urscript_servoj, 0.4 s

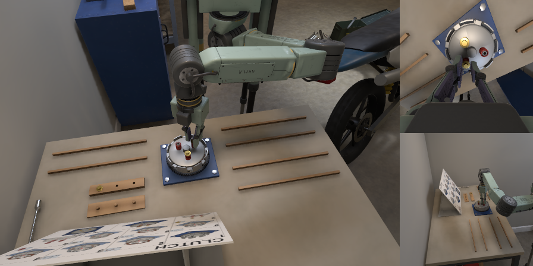R joints -47 104 73 118 70 99 126, 614 -99 101, 0 0 -100, -34 -94 0, 17. Torso joints 619. Base. Camera 1059 -29 661, -63 -7 -77, -7 100 -4
servoj([-0.8276, 1.8065, 1.2656, 2.0618, 1.2164, 1.7192, 2.1954])
rq_move(218)
set_torso([0.619])
set_base([0.000, 0.000, 0.0000])

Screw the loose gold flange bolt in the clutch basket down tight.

servoj([-0.8587, 1.9260, 1.3271, 2.0522, 1.1429, 1.6132, 1.2772])
set_base([0.000, 0.000, -0.0001])
